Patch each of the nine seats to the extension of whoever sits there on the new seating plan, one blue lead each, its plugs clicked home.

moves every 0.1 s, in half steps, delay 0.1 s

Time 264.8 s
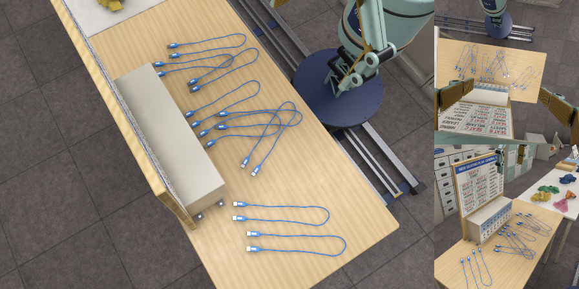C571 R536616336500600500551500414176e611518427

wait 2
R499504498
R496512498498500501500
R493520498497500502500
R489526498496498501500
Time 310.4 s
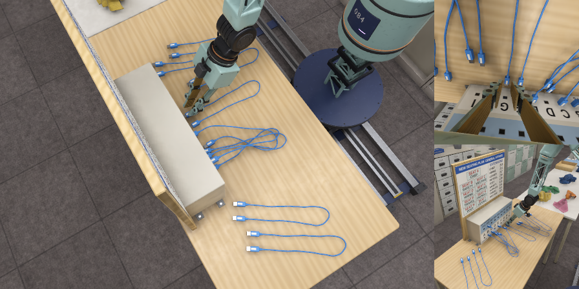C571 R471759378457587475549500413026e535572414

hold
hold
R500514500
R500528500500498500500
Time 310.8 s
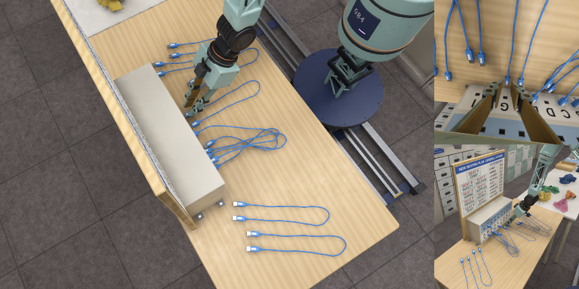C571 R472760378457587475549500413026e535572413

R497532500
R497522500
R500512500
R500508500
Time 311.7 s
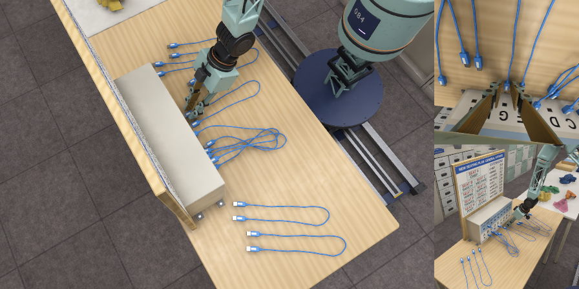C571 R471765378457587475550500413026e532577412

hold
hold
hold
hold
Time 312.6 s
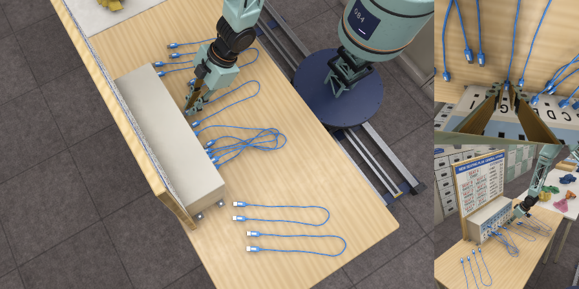C571 R471758378457586474551500414015e536571414

R490478493
R490500493
R490512493
R494506495
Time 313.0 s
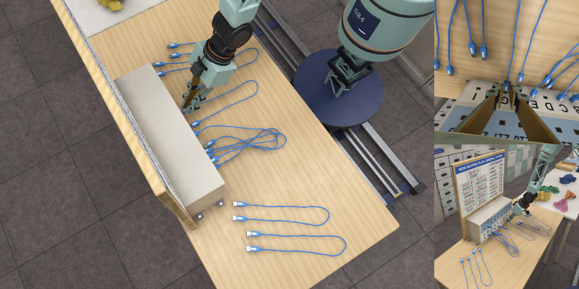C571 R469756376458587475551500414015e537570415

R496500498498500501500
hold
hold
hold
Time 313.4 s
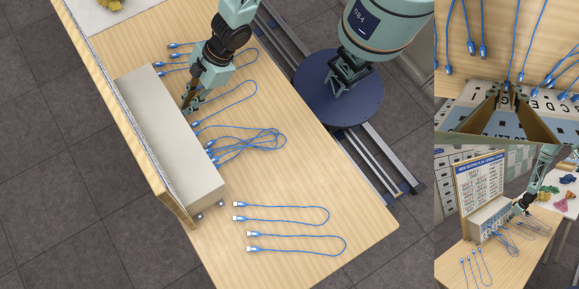C571 R469756376457587474551500414015e536570415

R496500498
R494500495
R490500493
R487500492
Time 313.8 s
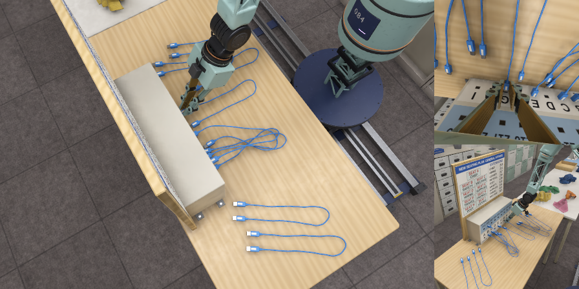C571 R467756375457587474551500414015e536571414

R487500492
R482500489
R480500487
R478500487
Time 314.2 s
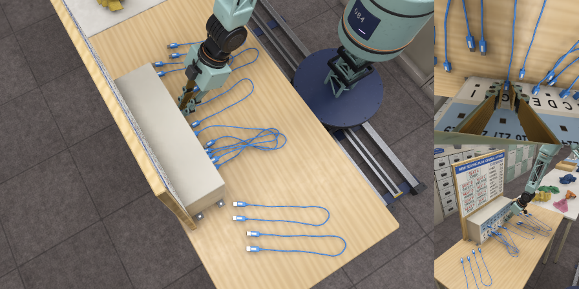C571 R465756374458587475551500414015e536571414

R482500489
R486500491
hold
hold
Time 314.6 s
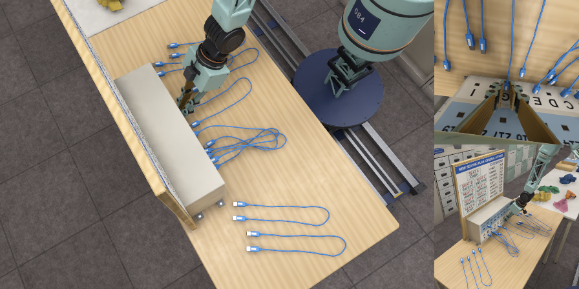C571 R465756373458588475551500414015e536571414

R492500496
R500500500498500507511
R500500500498500504500
hold
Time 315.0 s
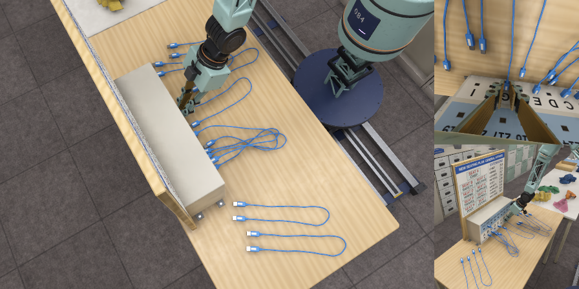C571 R465756373457587475551501414021e536571414

hold
R503496500
R510478503
R520462503
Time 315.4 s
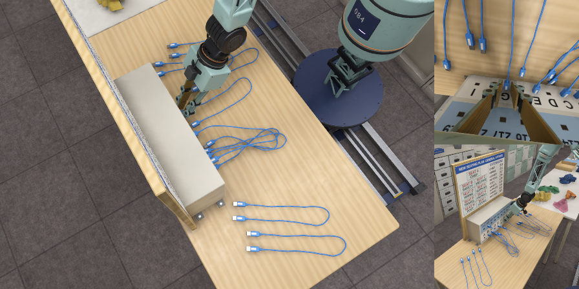C571 R465754374457586474551500414026e537570414

R535470494
R547494479502498499500
R547522472502496499500
R541538474
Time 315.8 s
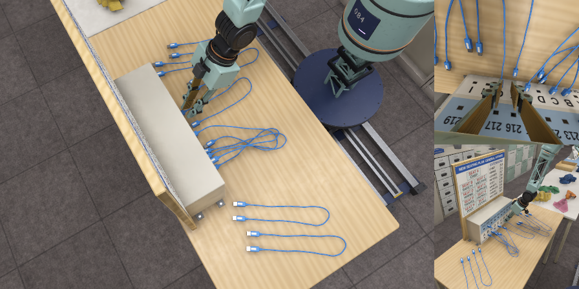C571 R474752370457587474552501415026e542566411

R525540484
R513532490
R504518499
R502510499499498498500
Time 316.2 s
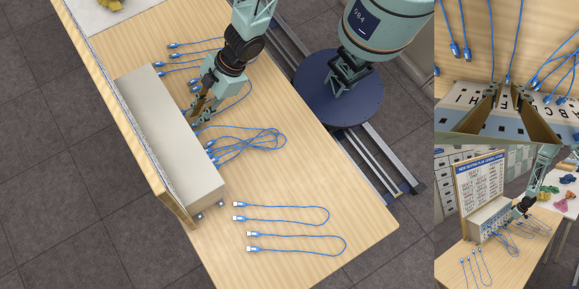C571 R477759368457587474553501415026e540571407

R500504500
hold
hold
hold
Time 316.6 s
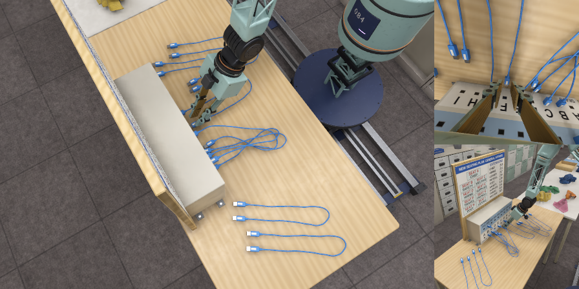C571 R477759368458587473553500415026e539572407

R500514500500502500500
R500526500500504500500
R499530498
R500522500
R500514500
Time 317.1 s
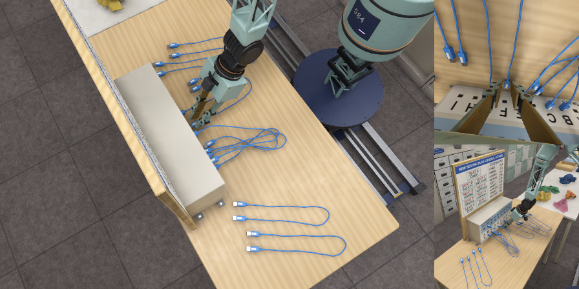C571 R477764368458587474552500414026e537576405

R500508500
hold
R502500499500502500474
hold
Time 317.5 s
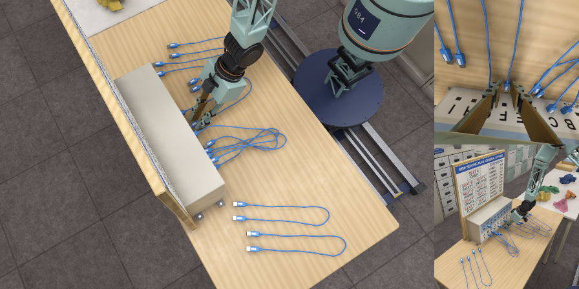C571 R477765368457587474552500414026e537577404

R500500500
hold
hold
hold
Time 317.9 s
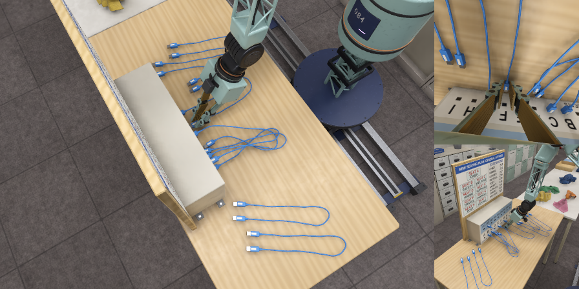C571 R477765368457587474551500414015e537577404

hold
hold
R500480500
R500456500
R502424496
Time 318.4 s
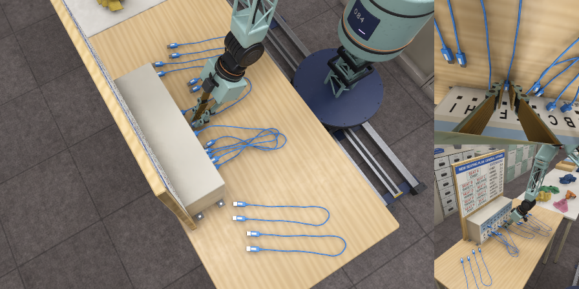C571 R477761368457586474551500414015e539574406

R504408492
R511404482
R517410470
R518426461
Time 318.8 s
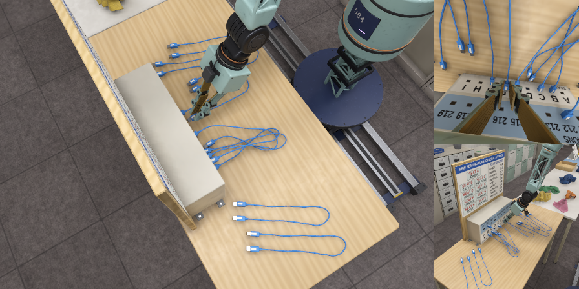C571 R479742364457587474551500414015e551558410

R520440463
R514460469
R510476477
R498494484
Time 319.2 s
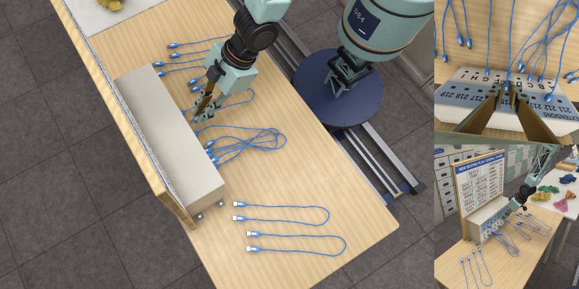C571 R483732358457587475551500414015e559552409

R492506489
R490508493
R495502496
hold
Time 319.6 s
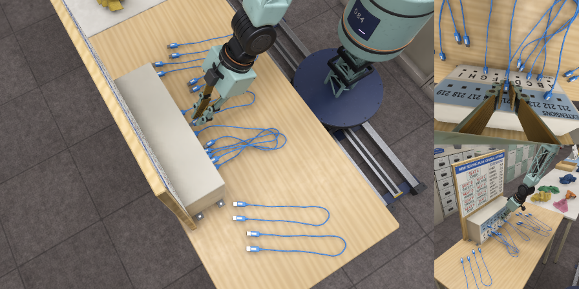C571 R481733357457587475551500414015e558553408

hold
hold
R500500500
R497500500
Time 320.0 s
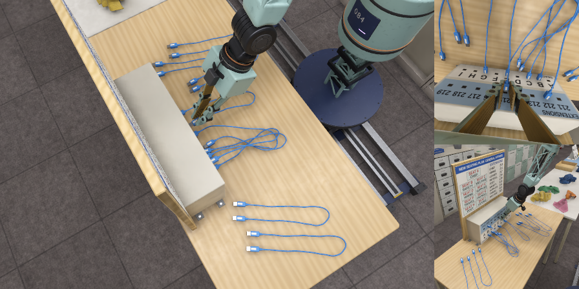C571 R481733356457587474551500414015e558553408

R496500498
R492500496
R490500493
R487500492
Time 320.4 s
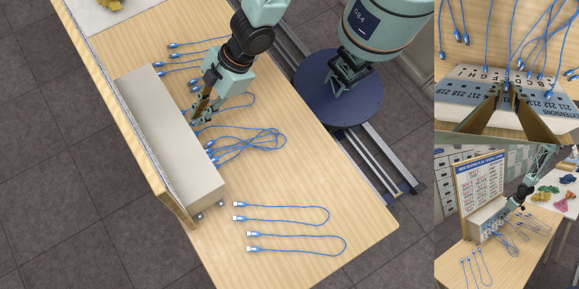C571 R479733356457587475551500414015e557554408

R486498491
R482500489
R480500487
R476500485
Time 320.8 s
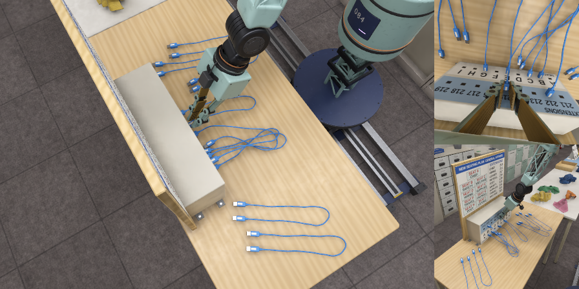C571 R477733354458587475551500414015e556555407

R480500487
hold
hold
hold
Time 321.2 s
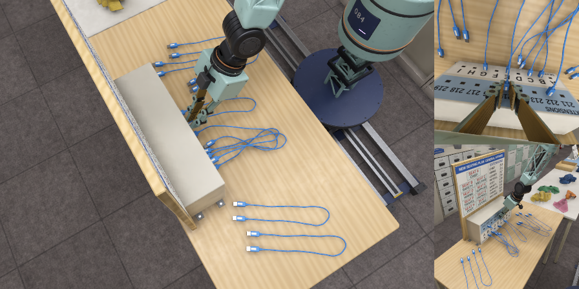C571 R477733354459588475551500414015e556555407

R492500493
R499500498498500507511
R499500498498500504500
hold
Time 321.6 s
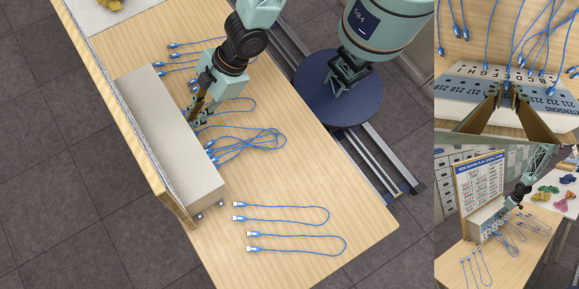C571 R477733354457587475551500414026e556555407

hold
R503496500
R508480507
R512464516
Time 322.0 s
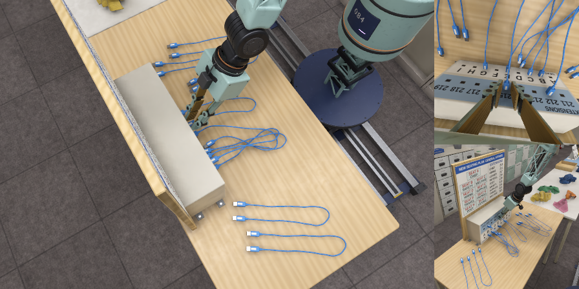C571 R477732354457587474551500414026e557554408

R514468535
R513490553
R508524574
R506544591
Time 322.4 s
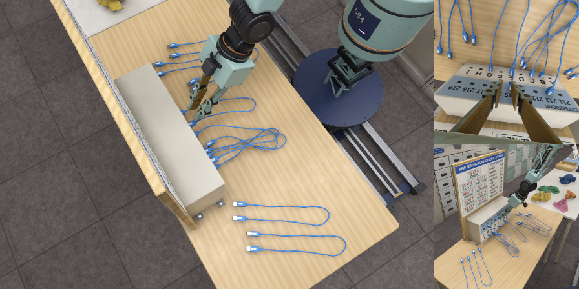C571 R480729365457587474551500414026e558549414

R505556599500502500500
R506560601
R507560600
R505560599
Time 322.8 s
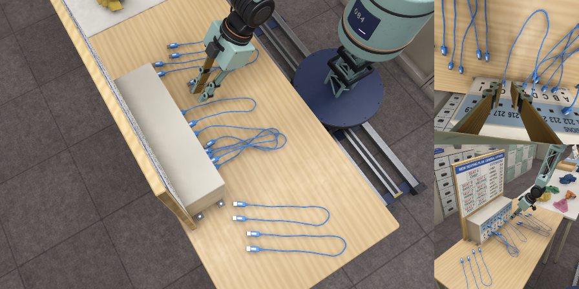C571 R481741385457586474551499414026e547555422

R507556595
R505552586
R503546568503504500500
R503542548
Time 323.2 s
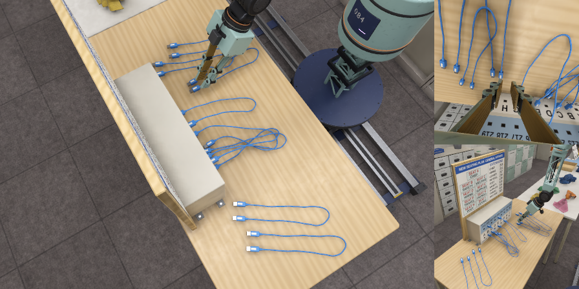C571 R483752403456586474550499414026e535563431

R502536526
R500528513
R501518504502500499500
R501510502
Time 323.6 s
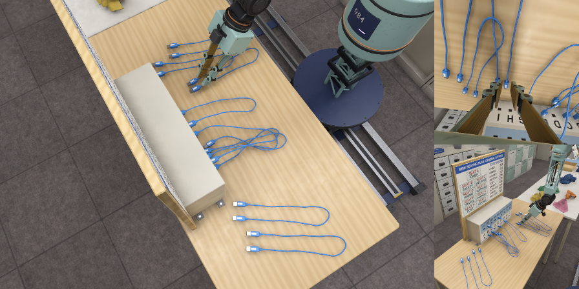C571 R483759407456586475550500413026e530568432

R500504500
hold
hold
hold
R500520500
